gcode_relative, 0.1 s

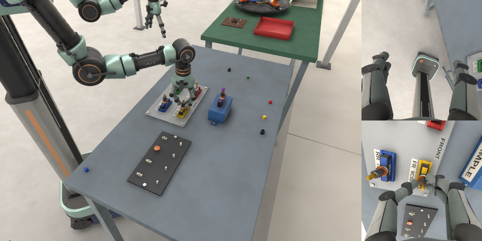R 486 -231 886, 0 0 -100, 88 -48 0, 15, tips 0 -17 146, 12 16 146, -12 16 147. L 509 259 994, 0 0 -100, 31 -95 0, 126, tips 0 75 145, 12 -74 147, -12 -74 147. Base. Camera 231 -929 1512, 23 67 -70, 94 -33 0

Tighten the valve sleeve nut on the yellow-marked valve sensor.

T1 G91 G1 X0.2 Y0.4 Z0.1 A0.0 B0.0 C12.2 S15.4
